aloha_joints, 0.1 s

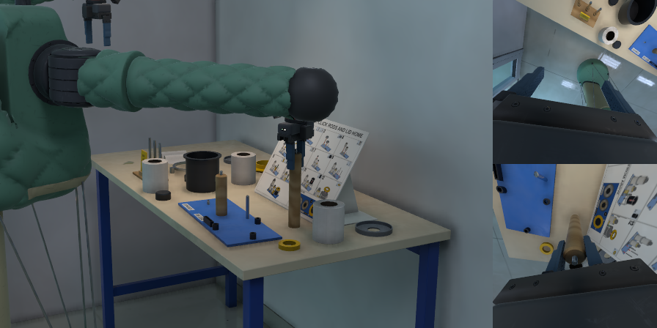R joints 89 61 -97 116 -94 83 -47, 687 -317 184, 0 0 -100, 98 19 0, 33. L joints 153 80 -126 131 114 -103 51, 485 421 485, 0 0 -100, 0 -100 0, 110. Torso joints 679. Base. Camera -720 -1828 697, 61 75 -24, 78 -63 0
[2.674, 1.402, -2.206, 2.291, 1.994, -1.802, 0.883, 1.00, 1.548, 1.069, -1.688, 2.016, -1.645, 1.451, -0.813, 0.30, 0.679, 0.000, 0.000, 0.000]

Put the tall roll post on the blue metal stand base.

[2.674, 1.402, -2.206, 2.291, 1.994, -1.803, 0.883, 1.00, 1.548, 1.069, -1.688, 2.017, -1.648, 1.451, -0.812, 0.00, 0.679, 0.000, 0.000, 0.000]
